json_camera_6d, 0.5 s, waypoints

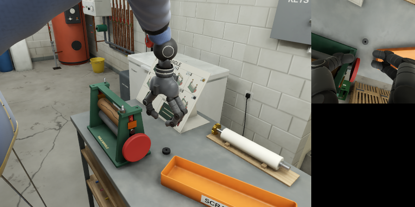R 27 63 814, -1 89 46, 79 29 -54, 45, tips 0 -34 158, 15 33 160, -15 33 160. Camera 581, 2 -89 -45
{"arm": {"position": [0.027, 0.063, 0.814], "rotation": [0.616, -0.354, 0.704, 0.787, 0.292, -0.543], "gripper": 0.045, "thumb": [0.000, -0.034, 0.158], "index": [0.015, 0.033, 0.160], "middle": [-0.015, 0.033, 0.160]}}

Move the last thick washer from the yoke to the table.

{"arm": {"position": [-0.071, -0.010, 0.745], "rotation": [0.964, -0.105, 0.245, 0.266, 0.440, -0.858], "gripper": 0.045, "thumb": [0.000, -0.034, 0.158], "index": [0.015, 0.034, 0.160], "middle": [-0.015, 0.034, 0.160]}}
